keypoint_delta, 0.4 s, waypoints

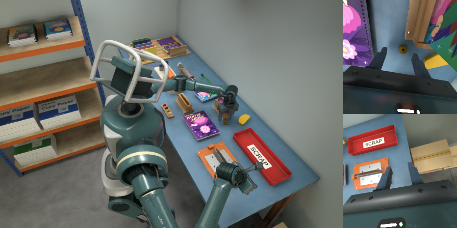R 312 841 468, 59 76 28, 41 1 -91, 40. L 331 1030 989, 0 100 -2, 96 0 28, 62. Base. Camera 1898, 0 71 71, 100 0 0

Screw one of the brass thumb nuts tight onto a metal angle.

R500500500 L499541497499499510502500499 B500500500
